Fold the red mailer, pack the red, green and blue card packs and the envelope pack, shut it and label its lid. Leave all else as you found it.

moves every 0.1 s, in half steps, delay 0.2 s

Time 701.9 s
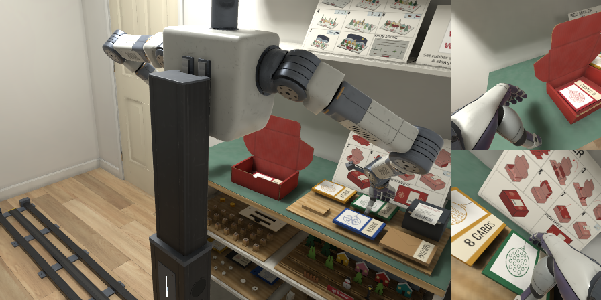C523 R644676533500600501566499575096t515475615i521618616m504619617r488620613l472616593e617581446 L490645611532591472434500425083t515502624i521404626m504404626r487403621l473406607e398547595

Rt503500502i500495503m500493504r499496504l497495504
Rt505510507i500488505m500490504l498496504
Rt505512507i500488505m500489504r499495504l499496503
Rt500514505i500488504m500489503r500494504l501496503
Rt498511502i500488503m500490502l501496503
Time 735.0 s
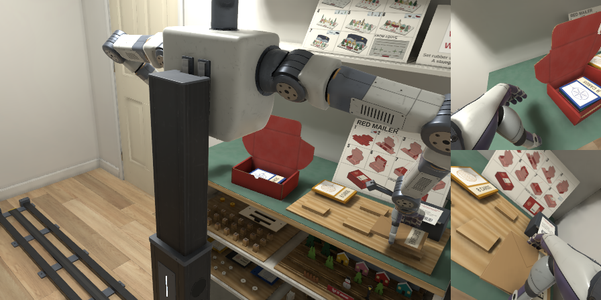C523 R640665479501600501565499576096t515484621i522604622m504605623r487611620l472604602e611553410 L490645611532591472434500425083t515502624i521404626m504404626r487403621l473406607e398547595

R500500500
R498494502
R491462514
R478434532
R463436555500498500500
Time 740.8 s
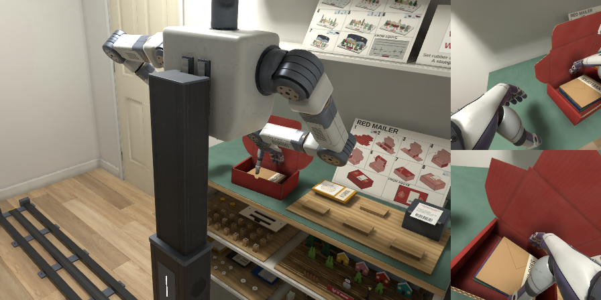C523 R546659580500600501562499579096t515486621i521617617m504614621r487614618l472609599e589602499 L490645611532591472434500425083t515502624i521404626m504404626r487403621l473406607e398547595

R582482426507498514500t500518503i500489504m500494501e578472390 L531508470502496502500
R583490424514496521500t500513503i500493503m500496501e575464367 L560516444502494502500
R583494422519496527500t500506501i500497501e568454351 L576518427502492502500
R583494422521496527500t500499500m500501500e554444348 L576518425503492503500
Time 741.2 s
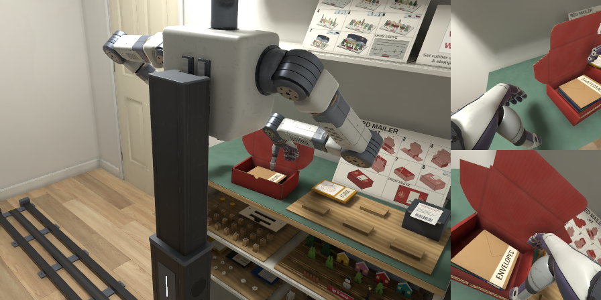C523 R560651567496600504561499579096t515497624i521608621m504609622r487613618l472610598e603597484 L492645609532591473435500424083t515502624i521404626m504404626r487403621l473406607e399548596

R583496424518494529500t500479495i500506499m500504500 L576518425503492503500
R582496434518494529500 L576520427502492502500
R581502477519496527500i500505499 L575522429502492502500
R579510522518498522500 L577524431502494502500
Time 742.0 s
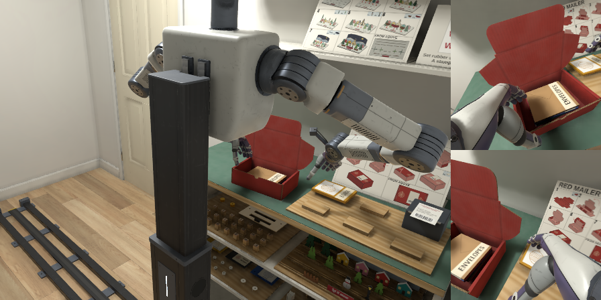C523 R591651553462589527557500582096t515482620i521612621m504612622r487613618l472610598e618579446 L524654580531593479443500418083t515502624i521404626m504404626r487403621l473406607e421583599

R500498500
hold
hold
hold
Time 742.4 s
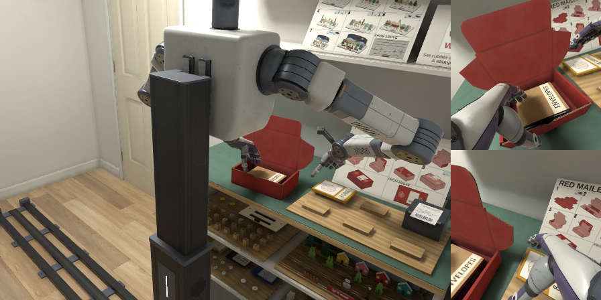C523 R596652561459587528557500582096t515482620i521612621m504612622r487613618l472610598e619578452 L530658576531593479443500418083t515502624i521404626m504404626r487403621l473406607e427590598

R502504502
R500504502 L502502502
hold
hold
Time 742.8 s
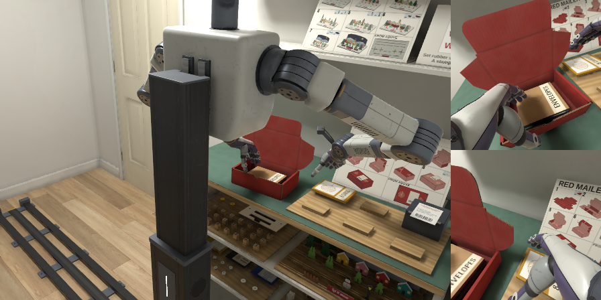C523 R596652561459587528557500582096t515482620i521612621m504612622r487613618l472610598e619578452 L530658576531593479443500418083t515502624i521404626m504404626r487403621l473406607e427590598

hold
hold
R491502512t500504502i500493503m500494503r500495503l500491506 L500526500e506506499
R481502522500500502500t500512504i500487504m500488503r500489503l501487508 L500546500
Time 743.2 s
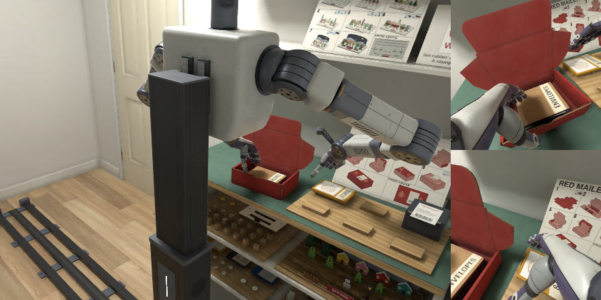C523 R596652561459587528557500582096t515482620i521612621m504612622r487613618l472610598e619579452 L530658576531593479443500418083t515502624i521404626m504404626r487403621l473406607e427590598

R475500529m500488502r500489503 L498546500
R475500529i500492502m500490501r500490501l500497502 L498530500
R474500525500498500500i500495500r500494500l500499501 L500522500
R473500519t500502500i500497500m500497500r500496500 L500520500
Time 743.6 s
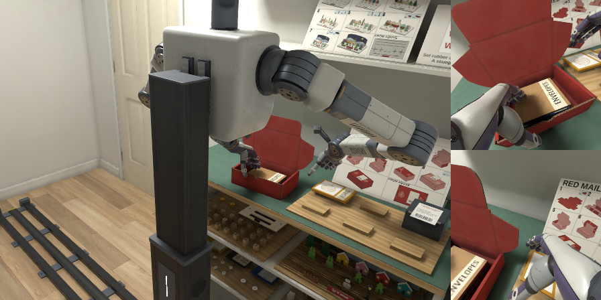C523 R593652564458586528557501582095t515491623i521600625m504601625r487603621l472598605e618581456 L530664576531593479443500418083t515502624i521404626m504404626r487403621l473406607e428593597

R472500508t500495499 L498524498
R468500497t500513503i500492501m500495500 L500528498
R468502478498500502500t500503500i501500500m499500500 L500528498r499500502
R467502464i500502500m500501500 Lr498500502
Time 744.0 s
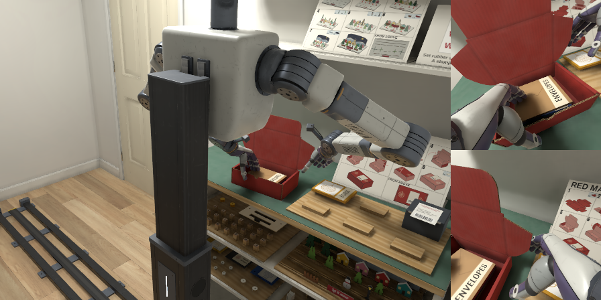C523 R587652568458586528556501583087t515494624i521596625m504596625r487597621l472597606e617584459 L530667577532593481443502418083t515502624i521404626m504404625r489404620l473406607e429594596

R462502461e493508466
R454502467500500500500e490514471 L500524498m499499500
R446504486505502497500e479530485 Lr497499503
R439506505507504495500i501494501 Lm499498500r496499503
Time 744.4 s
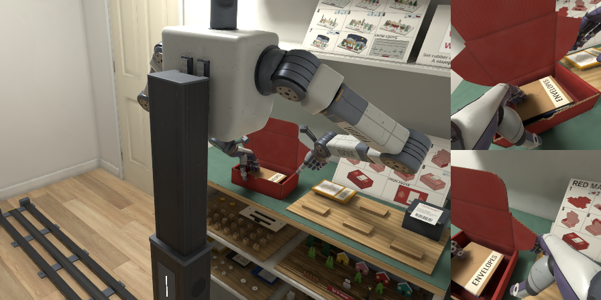C523 R580652561458587527556501583085t515498624i520600625m504596625r487597621l472597606e615586454 L530667577533593483444505417083t515502624i521404626m505405625r489404620l473406607e429595595

R441506524514508491500i502492501
R449510538519512488500
R460512549524514485500i503493501 Lm500501500r496499502
R473516557524516483500e432570522 Lr495499502
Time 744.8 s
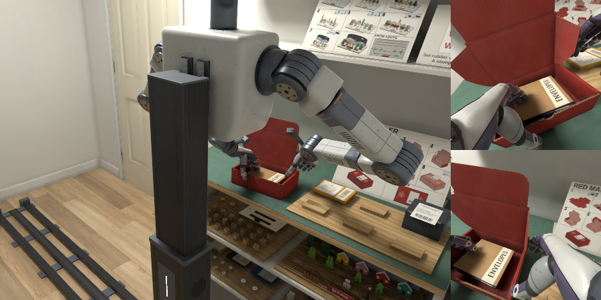C523 R569653560463587533560495580085t515497624i519599624m504596625r487597621l472597606e609594453 L530667577533593484444505417083t515502624i521404626m504403625r489404621l473406607e429595595

R485518560527518481500i503497501e429564523
R496518556526518483500
R501516543519512488500i502502501
R507510532512508490500i501503500
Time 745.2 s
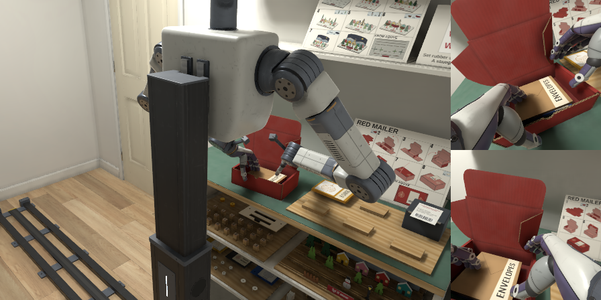C523 R563655570478583551567474570081t515497624i521591626m504596625r487597621l472597606e596608456 L530667576533593484444506417083t515502624i521404626m504404625r488403622l473406607e429595595

R511508525508506493500i500504500 Lr495500501
R509506523505506495500i500505499
R507506516i499506499 Lr495500501
hold
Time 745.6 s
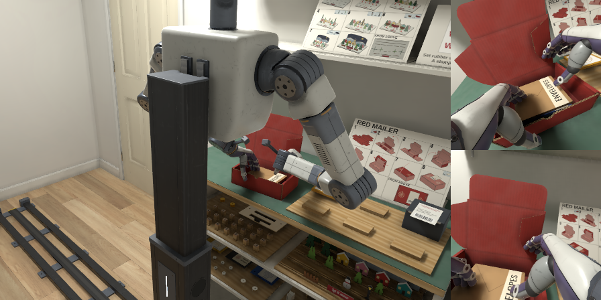C523 R564657577488578562569462562081t515497624i522591626m504595625r487597621l472597606e587614458 L530667576533593484444506417083t515502624i521404626m504404625r488403622l473406607e429595595

Ri499506499
R505504505500500500500m500501500
Ri499506499 Lr495501502
Ri500506499
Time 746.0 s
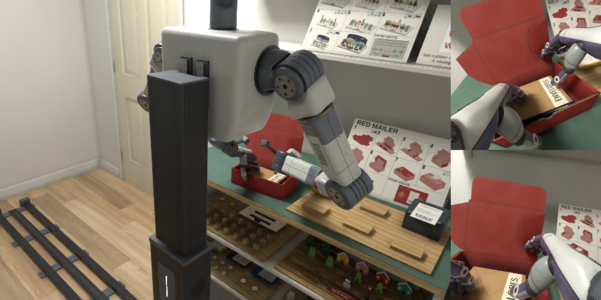C523 R564657578489577563570461560082t515497624i521593626m504596625r487597621l472597606e586615459 L530667576533593484444506418083t515502624i521404626m504404625r488403621l473406607e429595595

Ri500507498
hold
hold
Lr495502501
hold
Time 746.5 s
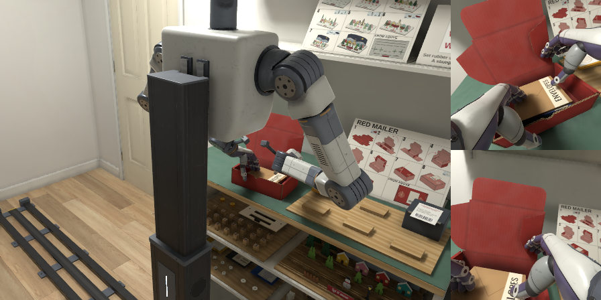C523 R564657578490577563569460560084t515497624i521595625m504596625r487597621l472597606e586615459 L530667576533593484444506418083t515502624i521404626m504404625r488403622l473406607e429595595

Ri499506499
hold
hold
Lr495502502
hold
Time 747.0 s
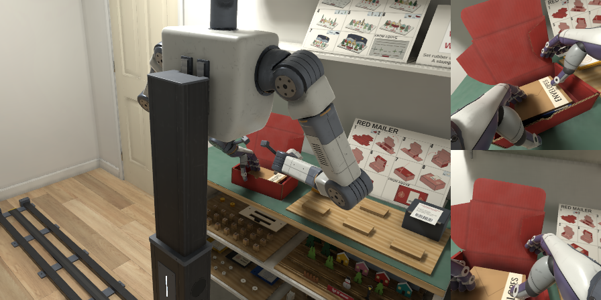C523 R564657578490577563569460560084t515497624i521597625m504596625r487597621l472597606e586615459 L531667576533593484443505418083t515502624i521404626m504404625r487403621l473406607e429595595

hold
Ri500504500
hold
Lr495502503
hold
Ri500503499 Lr496503503
hold
R505502503498498502500 L498520502
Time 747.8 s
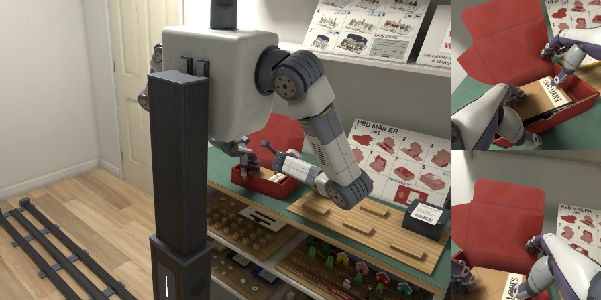C523 R564657578490577563569460560084t515497624i521597626m504596625r487597621l472597606e586615459 L531667576533593484443506418083t515502624i521404626m504404625r487403622l473406607e429595595

R500498492492494507500i501503499 L496486501r496502501
R495494478486490509500 L492448507r496503501e488462526
R489492465483488513500 L474430525r499502499e468438532
R485490456481488512500 L448438542r501499499e445420527
R482490451481488512500i499501499 L427458553r502499499
